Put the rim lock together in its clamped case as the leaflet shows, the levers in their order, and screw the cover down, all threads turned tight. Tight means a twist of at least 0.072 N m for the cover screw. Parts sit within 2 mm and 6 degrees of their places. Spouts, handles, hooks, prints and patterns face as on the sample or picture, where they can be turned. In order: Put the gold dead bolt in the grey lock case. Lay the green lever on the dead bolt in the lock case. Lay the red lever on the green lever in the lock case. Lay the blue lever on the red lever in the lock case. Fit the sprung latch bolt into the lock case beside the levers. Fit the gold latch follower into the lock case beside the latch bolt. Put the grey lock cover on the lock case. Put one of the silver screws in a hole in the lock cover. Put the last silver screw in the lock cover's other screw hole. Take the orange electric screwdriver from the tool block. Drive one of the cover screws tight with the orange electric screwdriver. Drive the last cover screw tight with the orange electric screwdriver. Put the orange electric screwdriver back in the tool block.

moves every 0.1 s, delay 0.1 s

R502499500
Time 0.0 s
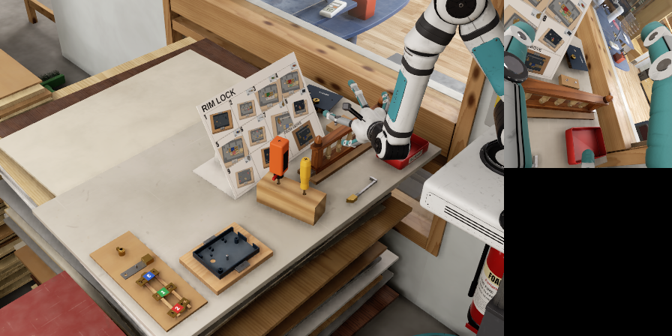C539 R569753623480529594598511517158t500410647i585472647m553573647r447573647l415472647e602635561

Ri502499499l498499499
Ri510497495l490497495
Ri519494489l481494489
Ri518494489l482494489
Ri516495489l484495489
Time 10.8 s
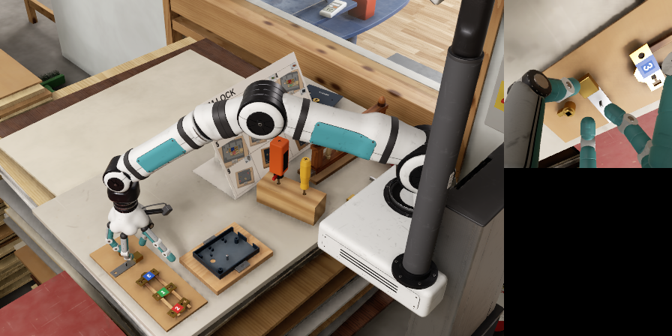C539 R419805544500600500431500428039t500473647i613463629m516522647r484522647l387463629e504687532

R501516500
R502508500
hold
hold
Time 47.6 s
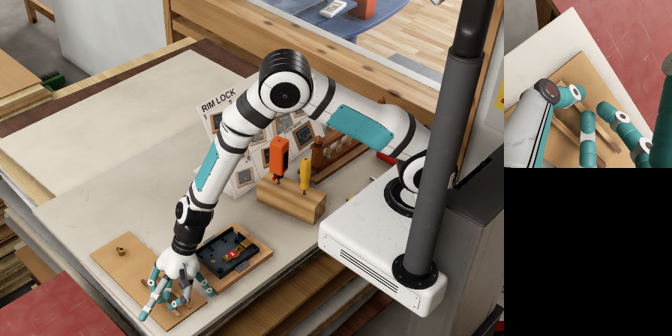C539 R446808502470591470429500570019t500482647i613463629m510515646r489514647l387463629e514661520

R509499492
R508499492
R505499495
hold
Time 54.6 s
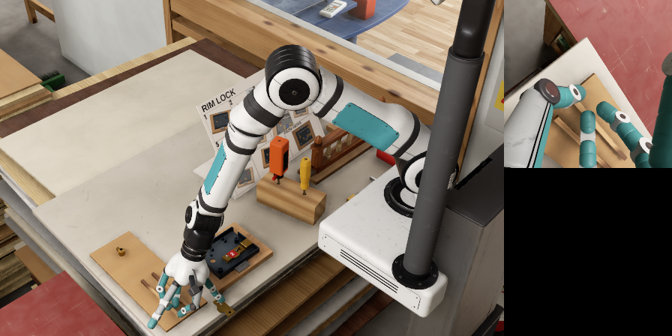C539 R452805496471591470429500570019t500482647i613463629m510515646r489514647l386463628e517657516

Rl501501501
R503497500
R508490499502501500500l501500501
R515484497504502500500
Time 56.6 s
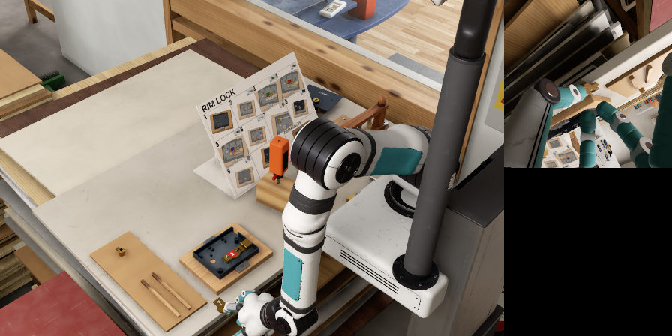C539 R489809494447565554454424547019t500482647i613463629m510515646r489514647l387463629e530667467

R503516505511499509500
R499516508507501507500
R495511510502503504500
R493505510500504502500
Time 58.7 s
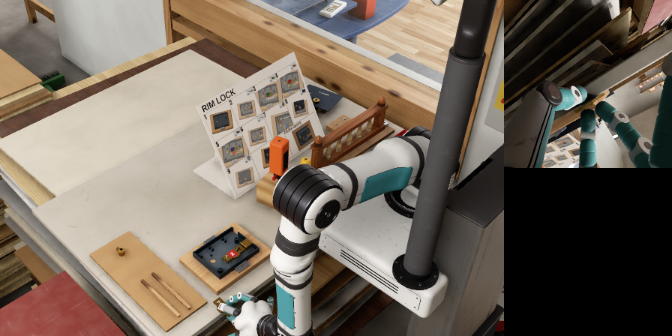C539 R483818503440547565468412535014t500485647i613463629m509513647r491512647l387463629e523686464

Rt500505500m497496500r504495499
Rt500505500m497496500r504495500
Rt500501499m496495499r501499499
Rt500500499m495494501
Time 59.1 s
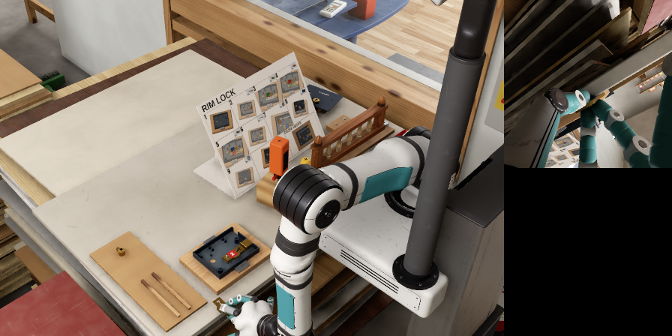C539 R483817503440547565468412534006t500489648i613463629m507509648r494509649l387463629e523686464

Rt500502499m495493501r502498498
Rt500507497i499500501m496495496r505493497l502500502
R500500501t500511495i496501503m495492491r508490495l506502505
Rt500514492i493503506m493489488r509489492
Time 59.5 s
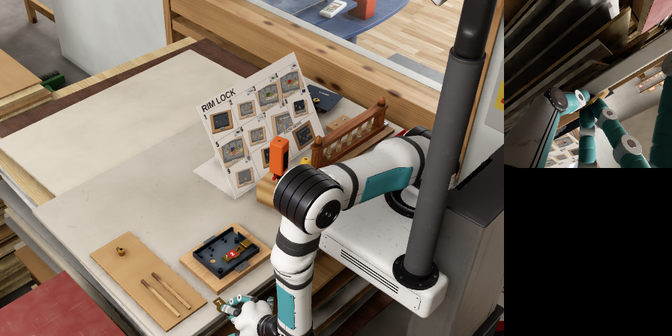C539 R483817503440547565469411534004t500489647i611463630m506508649r494508648l389464631e523686464

Rm493491491r509489492l506502505
Ri494502505l506502505
Rt500512493i494502505l506502505
Ri494502504r508489492l506502504
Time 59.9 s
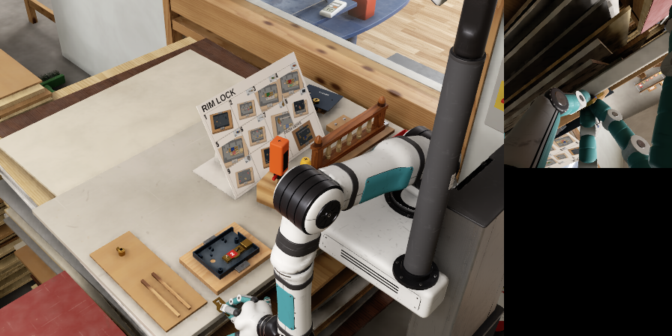C539 R483817503440546566469411534004t500490647i605466636m506508647r494508648l395466636e523686464

Ri494502504l506502504
Ri493502504l506502504
R500499501i493502504l507502504
R500496501i493502504
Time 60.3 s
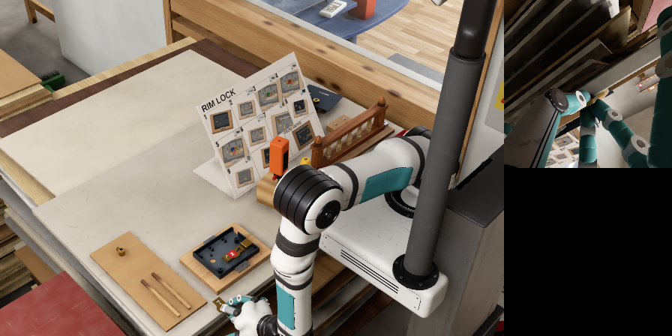C539 R483817503440546566469411534004t500490647i597468641m506508647r494508648l403468641e523686464

R501493501
R501491501i496501502l504502502
R500490501i497501501m493492494r508490493l504502502
R500488501
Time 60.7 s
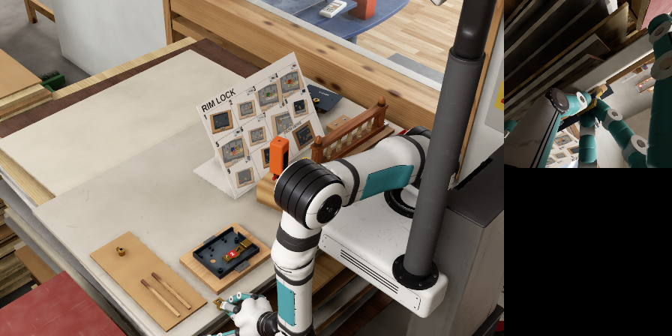C539 R483814503440547565468412534002t500492646i591470645m506507647r494507647l409471644e523683465

R499487502
R499488502i499500500
R499490502t500509495
R499492503
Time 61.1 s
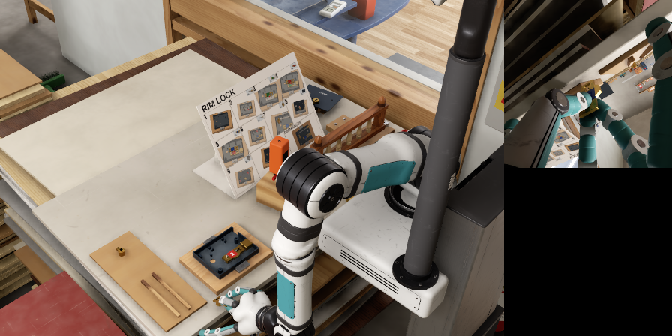C539 R482810503440547565468412535001t500492646i589471645m506507647r494507647l410471645e524679466

R500495502
hold
hold
Rr509490492l501500500
hold
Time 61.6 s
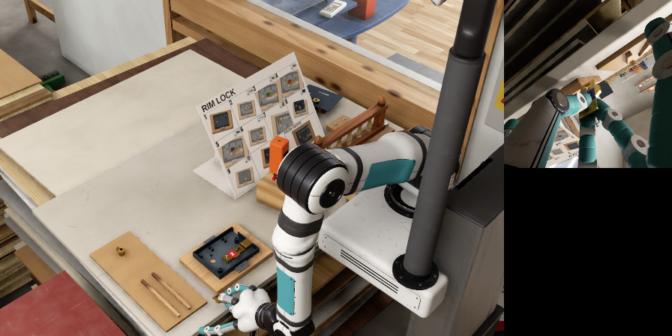C539 R482808504440547565468412535001t500492646i589471645m506507647r494507647l411471645e524677467

hold
R500499501
hold
R500499501
R500500501
hold
Rt500508496r509489492
R500496501498498498500
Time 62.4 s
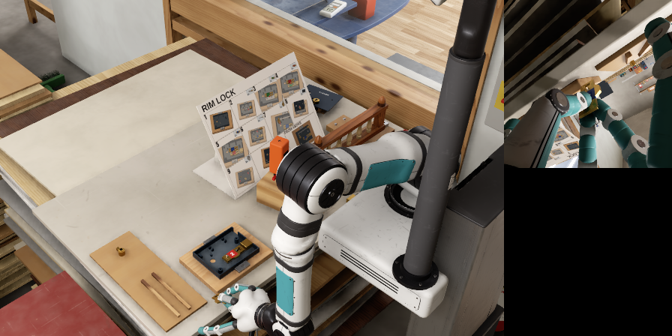C539 R481808504440547565468412535001t500492646i589471645m506507647r494507647l411471645e524677467

R500492501495496495500
R498489502492495492500
R496488502489494490500
R495488502487493489500
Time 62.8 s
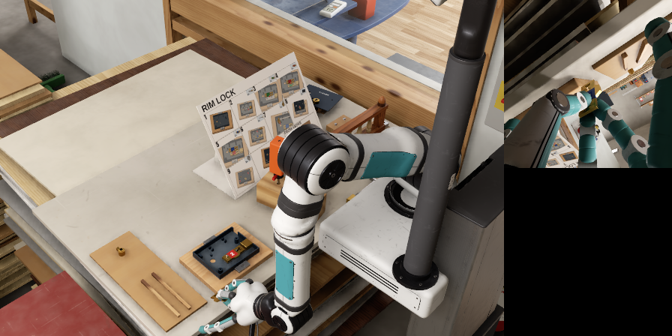C539 R481805504441557557459418539001t500492647i589471645m506507647r494507647l411471645e524670472

R494488502487492489500
R494489502487491489500
R493491502488491489500
R493492502488490489500
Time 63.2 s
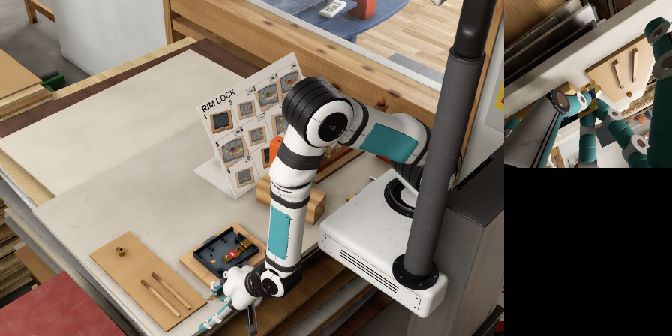C539 R478801504446575538441434547001t500492647i589471645m506507647r494507647l411471645e526655486

R492492501488490490500
R493492502489489490500
R492493502490488490500
R492494502491487490500
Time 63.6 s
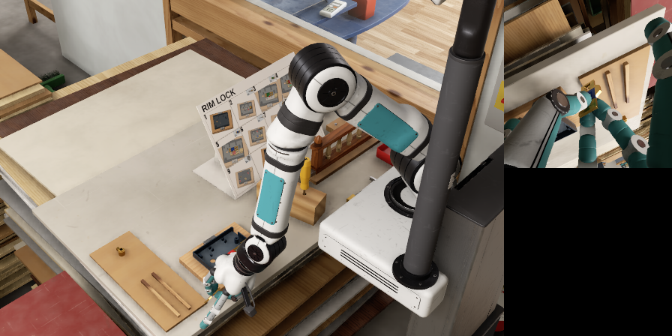C539 R475799504455588517425452546001t500492647i589471645m506507647r495507647l411471645e529646499

R492495502493486490500
R492495502494485490500
R491495501494484491500
R491496501496484492500r509489491
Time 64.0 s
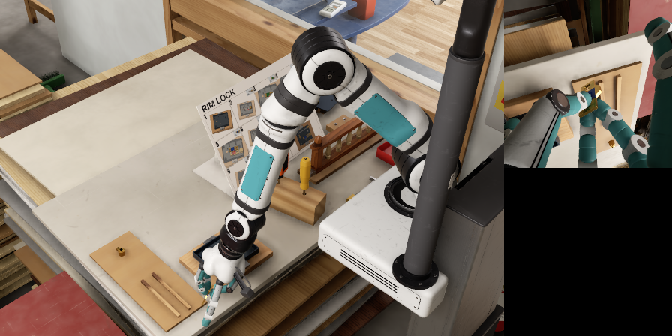C539 R470797503469595498409471530001t500492647i589471645m506507647r495507647l411471645e530643511

R492497501497484492500
R493498501498484491500
R494498501500484491500
R493498501501483492500
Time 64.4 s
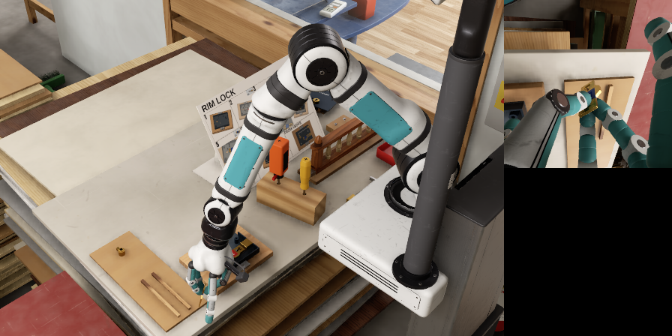C539 R467796503481598490402482510001t500492647i589471645m506507647r495506647l411471645e528645514

R493498501501483492500
R493499500501484492500
R494499500502484492500
R494499500503483492500
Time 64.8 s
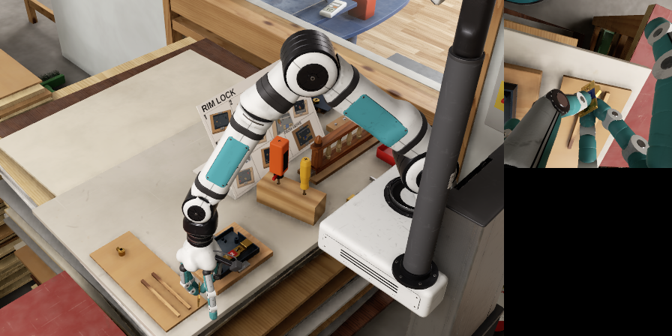C539 R464796504495599489401494486001t500492647i589471645m506507647r495506647l411471645e524648515

R493500500504483493500
R493500499505484493500
R494500499506485492500
R494501500506485492500
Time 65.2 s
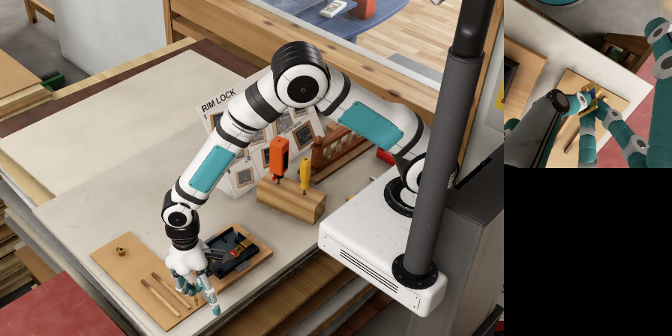C539 R461797504510599497409508460001t500492647i589471645m506507647r495506647l411471645e519655512

R494501500507484492500
R494502500507484492500
R494502500508485492500t500507496r510488491
R495503499508486493500
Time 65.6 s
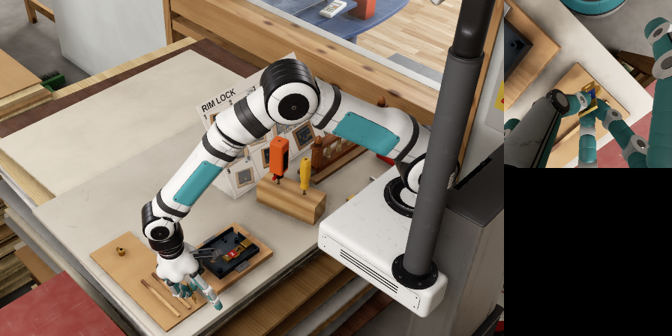C539 R459798504520598509420522443001t500492647i589471645m506507647r495506647l411471645e515660509

R495504499508488493500
R496505500506491494500
R497505501504494497500
R499504501
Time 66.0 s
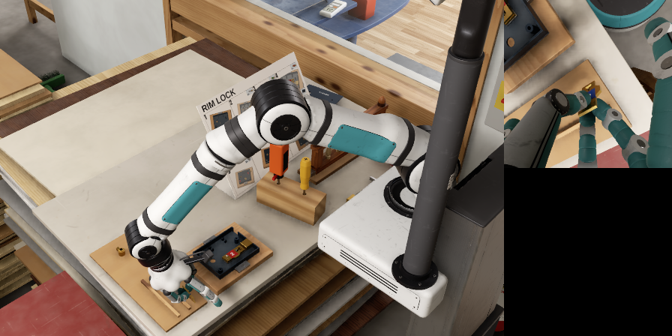C539 R456800504527594523433535435001t500491647i589471645m507506647r495506647l411471645e511668504

hold
hold
R501499500500500500500
hold
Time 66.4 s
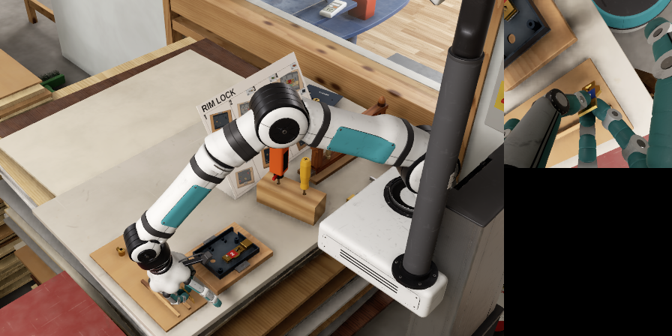C539 R456801505526593524434536434001t500491647i589471645m507506647r495506647l411471645e511670504

hold
R502501500
R503504501
R503506501
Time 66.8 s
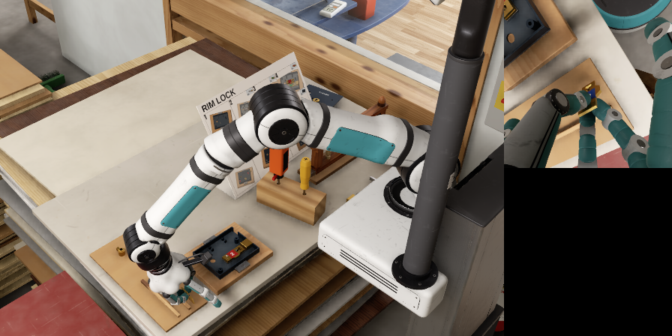C539 R456801505527593524434536434001t500491647i589471645m507506647r495506647l411471645e510670504

R502505501
R502503501
hold
hold
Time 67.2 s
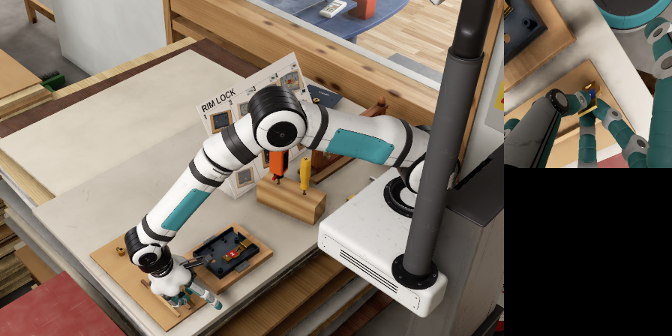C539 R456804505527593524434536434001t500491647i589471645m507506647r495506647l411471645e510672504

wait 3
R502498499
hold
Rr509487490
hold
